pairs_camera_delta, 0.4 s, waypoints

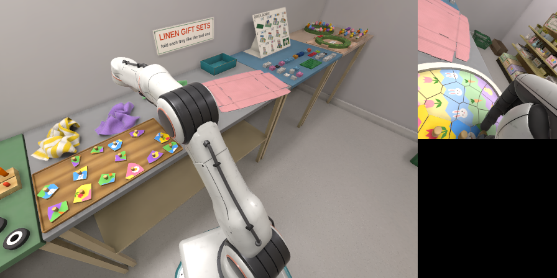R -145 -82 810, 6 67 74, 100 -2 -7, 0, tips 21 52 177, 23 82 178, 9 63 89, -14 60 80, -31 60 72. Base. Camera 583, 0 -68 -74

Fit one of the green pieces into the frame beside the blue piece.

position x=+0 y=+1 z=+0 grip=+5 thumb thumb_x=+0 thumb_y=-4 thumb_z=+0 index index_x=-1 index_y=+5 index_z=-1 middle middle_x=+0 middle_y=+0 middle_z=+0 ring ring_x=+0 ring_y=+0 ring_z=+0 little little_x=+1 little_y=-1 little_z=+1 | base forward=+0 left=+0 turn_left=+0.0
